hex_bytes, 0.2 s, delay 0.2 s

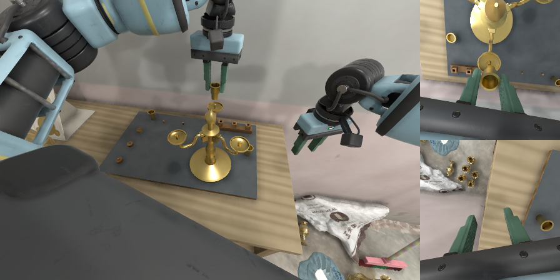R 274 369 281, 0 100 -1, -97 0 -23, 45. L 14 236 392, -1 100 -5, -96 0 29, 29. Base. Head 26 50. Camera 496, 0 76 65, 100 0 0

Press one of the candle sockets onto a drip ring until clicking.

80080080080080080097F7FF8008008048197FCD8B800800800800800
